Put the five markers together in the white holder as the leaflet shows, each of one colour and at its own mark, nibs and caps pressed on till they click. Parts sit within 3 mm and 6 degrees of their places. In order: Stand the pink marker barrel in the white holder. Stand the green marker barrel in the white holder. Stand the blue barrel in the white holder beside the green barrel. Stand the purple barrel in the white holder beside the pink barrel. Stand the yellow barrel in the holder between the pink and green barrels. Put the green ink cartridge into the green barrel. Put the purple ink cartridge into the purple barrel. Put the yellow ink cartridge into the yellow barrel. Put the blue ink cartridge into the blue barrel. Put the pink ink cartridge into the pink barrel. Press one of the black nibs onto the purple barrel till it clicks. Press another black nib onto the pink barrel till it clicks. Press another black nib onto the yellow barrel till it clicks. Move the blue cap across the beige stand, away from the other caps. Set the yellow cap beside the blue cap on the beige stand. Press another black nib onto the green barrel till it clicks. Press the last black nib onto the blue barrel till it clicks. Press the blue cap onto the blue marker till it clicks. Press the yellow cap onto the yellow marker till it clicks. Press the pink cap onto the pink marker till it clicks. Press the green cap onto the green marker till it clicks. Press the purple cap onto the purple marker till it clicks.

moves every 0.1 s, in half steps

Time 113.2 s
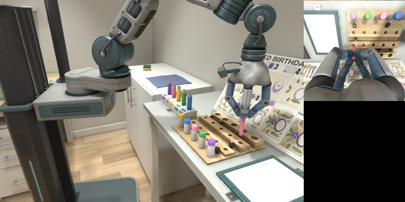C523 R569565390501600500541500591006t500487656i511500657m500512657r486500656e506473414

R465446574
R460454588
R456464598
R453472601
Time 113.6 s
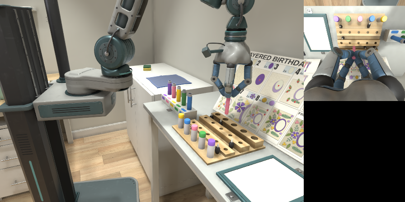C523 R561555407501600500541500591006t500487656i511500657m500512657r486500656e495465425

R451476602
R452478600
R453478601
R453478601
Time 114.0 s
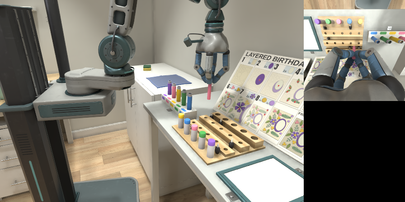C523 R551550428501600499541500591006t500487656i511500657m500512657r486500656e483460435

R451478602
R451478602
R453478601
R453478601
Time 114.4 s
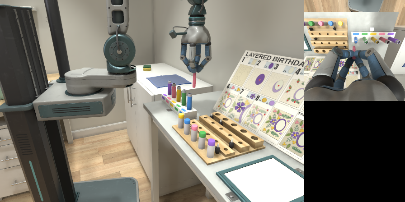C523 R541546450501600499541500591006t500487656i511500657m500512657r486500656e472459442

R453480601
R453480601
R455486596
R459492587
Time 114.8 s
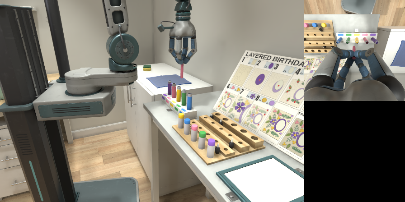C523 R531542471501600499541500591006t500487656i511500657m500512657r486500656e465459447

R467502568
R477510549
R487514530
R494514515
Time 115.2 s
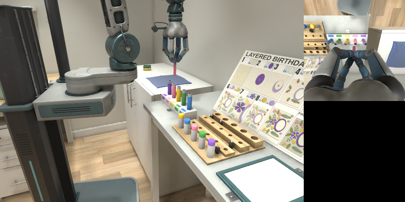C523 R525543482500600499541500591006t500487656i511500657m500512657r486500656e463460450

R498510505
hold
hold
hold
hold
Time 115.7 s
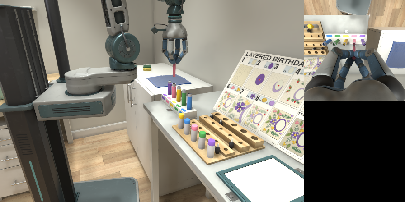C523 R525545483500600500541500591006t500487656i511500657m500512657r486500656e464459450

hold
Rt500510495
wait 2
R500514500
R499528503
R499536503
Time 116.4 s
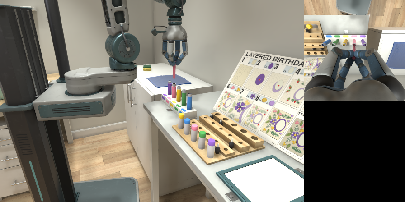C523 R525547483500600500541500591006t500486657i511500657m500512657r486500656e465459451

R501536502
R500530500
R499524498
R499528498
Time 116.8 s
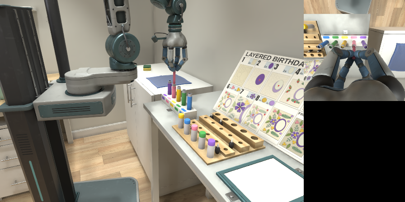C523 R525554483500600500541500591006t500486657i511500657m500512657r486500656e467459452

R500534500
R500544500
R500550500
R500546500
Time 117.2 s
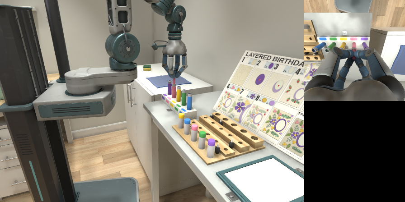C523 R525563483500600500541500591006t500486657i511500657m500512657r486500656e472459455

R500538500
R498526501
R500516500
hold
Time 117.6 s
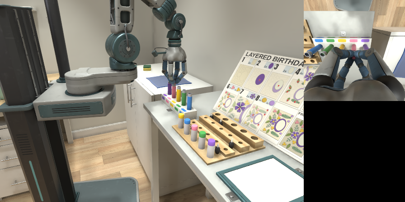C523 R525569483500600500541500591006t500486657i511500657m500512657r486500656e475459457

R499502498
hold
hold
hold
Rt500505498i491500496m500491496r508500496
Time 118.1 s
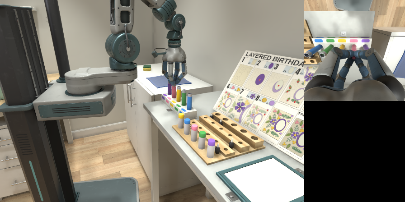C523 R525569483500600500541500591006t500486657i511500657m500512657r486500656e475459456

Rt500499500i501500500m500499500r501500500
Rt500498500i502500500m500502500r498500500
Rt500496500i504500500m500504500r496500500
Ri503500499m500504499r496500499
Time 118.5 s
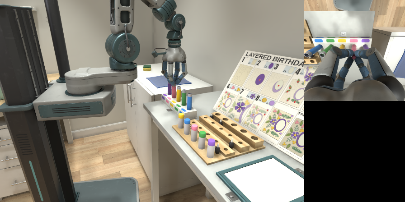C523 R525569483500600500541500591013t500483657i515500657m500515658r483500657e475459456

Rt500497500
Ri504500500m500504500r499500500
Rr499500501
hold
Ri502500501
Rt500499500i501500500m500501500
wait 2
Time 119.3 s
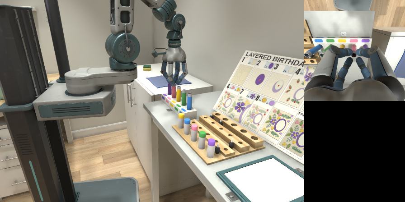C523 R525569483500600500541500591021t500480657i520500657m500520658r480500657e475459456

R501488497
R505478493m500499500
R517470477t500503499i495500498m500494498r505500498
R531472460t500499500i501500500m500499500r501500500
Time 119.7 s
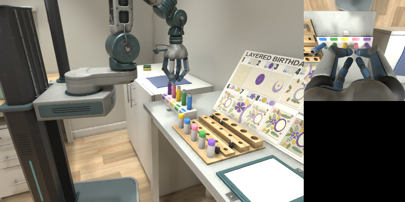C523 R528565480500600500541500591017t500481657i518500656m500517657r482500657e474459454

R545480441t500502499i496500498m500496498r504500498
R554492424t500499501i502500501m500503501r498500501
R561506416
R563514415m500503501
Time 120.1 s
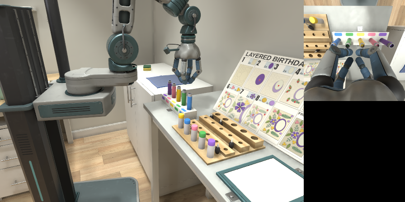C523 R539564464500600500541500591019t500480657i519500657m500519657r482500657e479459449

R561518416
R559520417
R560524419
R558530422
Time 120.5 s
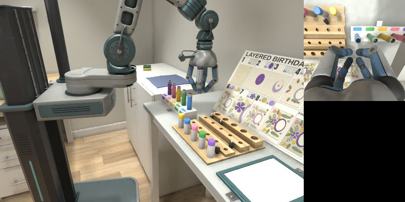C523 R552569447499600500541500591020t500480657i519500657m500519657r481500657e491462443

R549536432
R540540444
R527538462
R516534480
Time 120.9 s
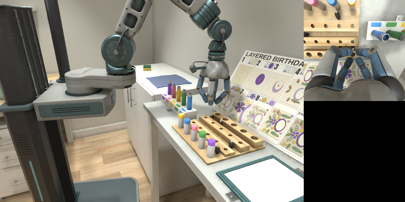C523 R559577436499600500541500591020t500480657i519500657m500519657r481500657e502467438

R507524492
R503516496
R499510498
R500504500
